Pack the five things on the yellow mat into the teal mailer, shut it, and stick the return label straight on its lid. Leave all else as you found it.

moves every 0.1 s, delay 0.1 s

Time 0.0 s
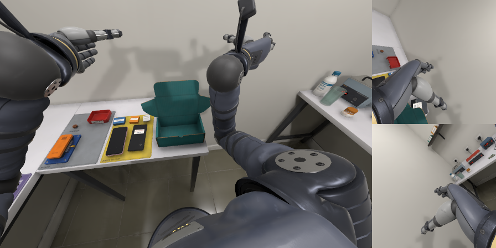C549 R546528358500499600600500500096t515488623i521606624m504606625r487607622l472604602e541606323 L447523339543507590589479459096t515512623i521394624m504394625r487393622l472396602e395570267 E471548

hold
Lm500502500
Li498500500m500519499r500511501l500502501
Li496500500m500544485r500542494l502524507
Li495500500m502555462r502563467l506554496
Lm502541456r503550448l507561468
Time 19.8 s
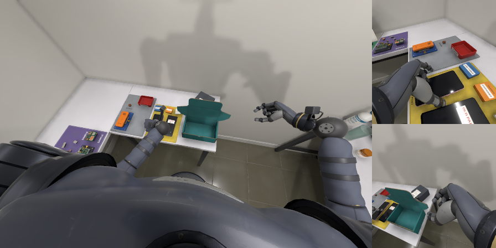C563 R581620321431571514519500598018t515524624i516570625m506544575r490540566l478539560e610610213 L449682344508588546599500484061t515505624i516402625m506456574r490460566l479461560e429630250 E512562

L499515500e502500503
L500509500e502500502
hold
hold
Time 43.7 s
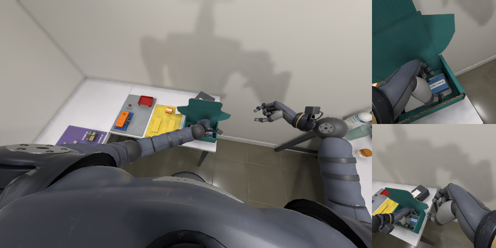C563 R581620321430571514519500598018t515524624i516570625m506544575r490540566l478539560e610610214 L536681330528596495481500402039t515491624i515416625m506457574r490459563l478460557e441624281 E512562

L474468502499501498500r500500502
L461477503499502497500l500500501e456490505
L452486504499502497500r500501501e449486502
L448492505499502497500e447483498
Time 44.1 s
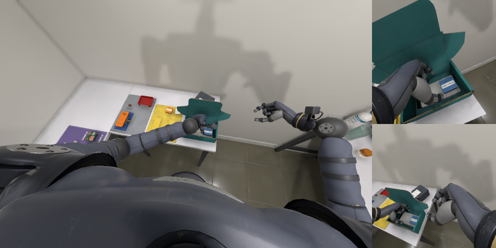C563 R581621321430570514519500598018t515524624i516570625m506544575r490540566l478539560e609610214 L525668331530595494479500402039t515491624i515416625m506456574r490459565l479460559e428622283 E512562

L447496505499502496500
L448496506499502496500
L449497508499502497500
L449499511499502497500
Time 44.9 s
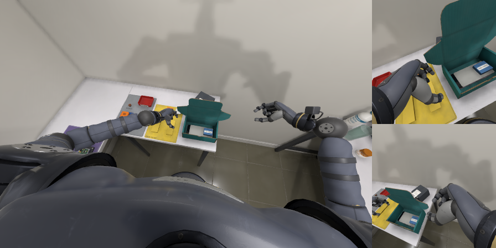C563 R581620321430571514519500598018t515524624i516570625m506544575r490540566l478539560e610610214 L481665339539591489474500403039t515491624i515416625m506456574r490460566l478460559e389600280 E512562

L476512540499501498500
L488513546499501498500
L496513548
L499512544500500499500
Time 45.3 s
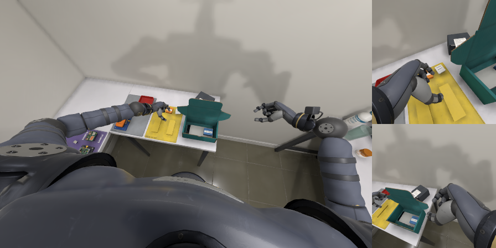C563 R581620321431571514519500598018t515524624i516570625m506544575r490540566l478539560e610610214 L470670356542590487472500404039t515491624i515416625m506456574r490460566l478460559e389592290 E512562

L500509534
L499505524500500499500
L499503513
L500502505
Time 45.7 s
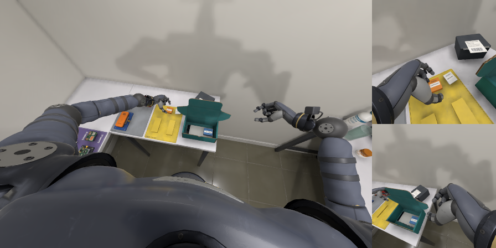C563 R581621321431571514519500598018t515524624i516570625m506544575r490540566l478539560e609610213 L469674371543589487472500404039t515491624i515416625m506456574r490460566l478460559e398591301 E512562

L500501501
hold
hold
L500510503t500502500i500498500
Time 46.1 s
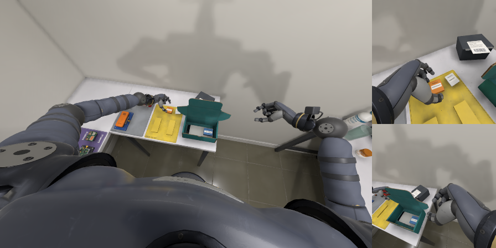C563 R581621321431571514519500598018t515524624i516570625m506544575r490540566l478539560e610610214 L469675373544589487472500404039t515491624i515416625m506456574r490460566l478460559e399591302 E512562

L500519506
L501523506
L501523505
L501521502
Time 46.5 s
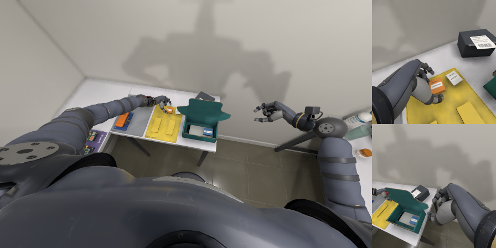C563 R581621321431571514519500598018t515524624i516570625m506544575r490540566l478539560e610610213 L469683375544589487472500404042t515492624i515414625m506456574r490460566l478460559e404597301 E512562

L500517501
L499510500
hold
hold
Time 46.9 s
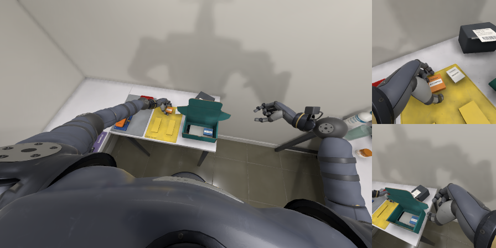C563 R581621321431571514519500598018t515524624i516570625m506544575r490540566l478539560e610610214 L469689375544589487472500404042t515492624i515414625m506456574r490460566l478460559e410603300 E512562

hold
Lt500491500i500508500
Lt500487500i500512500
Lt500488500i500512500
Lt501497500i501503500
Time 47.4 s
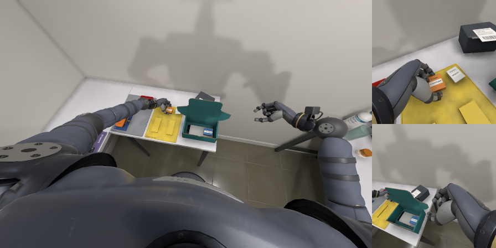C563 R581621321431571514519500598018t515524624i516570625m506544575r490540566l478539560e610610214 L469689375544589487472500404028t514483624i515423625m506456574r490460566l478460559e410603300 E512562

Lt501494499i501506499m500500497r500499498l500500498
Lt501490498i501510498r500500497
L500495500m500500497r500500497l501500497
L500487500t501489498i501511498m500500497r500500497
L501480499m500500497r500500497l501499498e484480508
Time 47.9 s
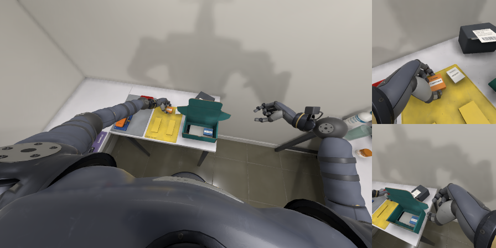C563 R581621321431571514519500598018t515524624i516570625m506544575r490540566l478539560e610610213 L469687375544589487472500404025t515481624i515425625m506456571r490460563l479460557e409602300 E512562

L503475496500499500500t500489499m500500497r500500497l501499498e481474510
L503474490m500500497r500500497l500500498e478475505
L504474481499499500500m500500497l500500498e476483494
L505474475499498499500m500500497r500499497l500500498e476492484
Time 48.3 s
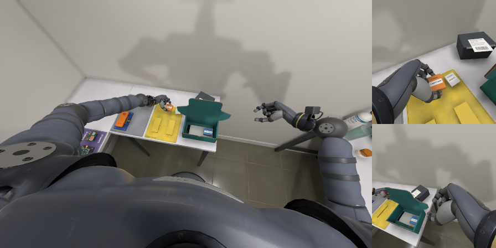C563 R581620321430571514519500598018t515524624i516570625m506544575r490540566l478539560e610610213 L470676372543589488473500404025t515481624i515425625m506456567r490460560l479460554e401592303 E512562

L504478465
L503483454500499500500t501489498m500499498l500499498
L505486450500498500500
L509487451m500499498r499499499
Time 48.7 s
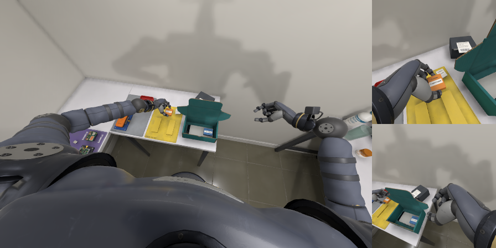C563 R581621321430571514519500598018t515524624i516570625m506544575r490540566l478539560e610610214 L472668355544589489475500403025t515481624i515425625m506456564r490459557l479459552e390592292 E512562

L522490457500499500500
L535492466500499500500
L545495476500499500500r500498499
L550498485500499500500e530530501
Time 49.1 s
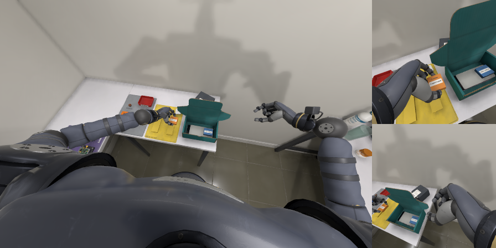C563 R581620321431571514519500598018t515524624i516570625m506544575r490540566l478539560e610610214 L483664338544589490478500403026t515481624i515425625m506455563r490458556l478459551e388598280 E512562

L552501490499499500500e537530505
L552503492500499500500e541530505
L551506494500499500500e543527505
L549507497e544523505
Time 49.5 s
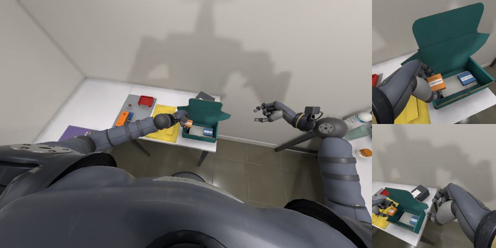C563 R581620321431571514519500598018t515524624i516570625m506544575r490540566l478539560e610610213 L506664333544589491479500402026t515481624i515425625m506455562r490457556l478459551e403611281 E512562

L540506499e537516503
L529506498e527510502
L515503499
hold
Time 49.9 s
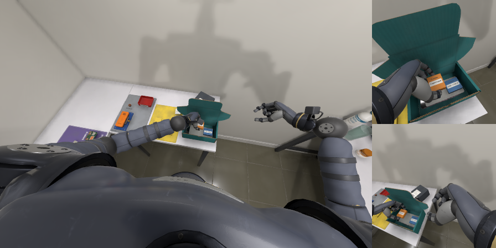C563 R581621321431571514519500598018t515524624i516570625m506544575r490540566l478539560e609610214 L521667333544589490479499402026t515481624i515425625m506455562r490457556l478459551e419619282 E512562

hold
L499500500
L500501500
L500507500
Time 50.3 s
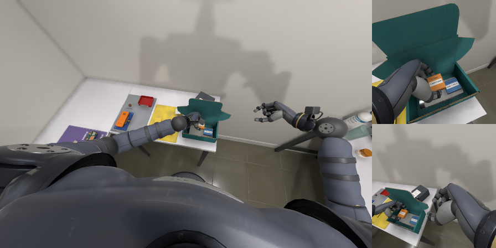C563 R581620321431571514519500598018t515524624i516570625m506544575r490540566l478539560e610610214 L522667333544589491480500402026t515481624i515425625m506455562r490457556l478459551e420619283 E512562

L500514500
L500522500
L500528500
L500528499
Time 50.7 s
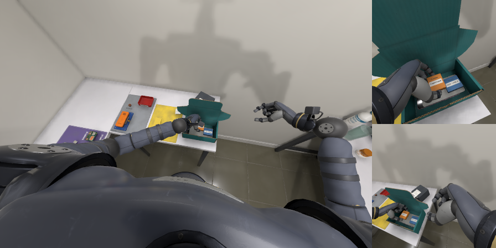C563 R581621321431571514519500598018t515524624i516570625m506544575r490540566l478539560e610610214 L522674333544589490480500402026t515481624i515425625m506455562r490457556l478459551e421620281 E512562

L500523499500499500500
L500517500
L499513500
L500507500e501500501
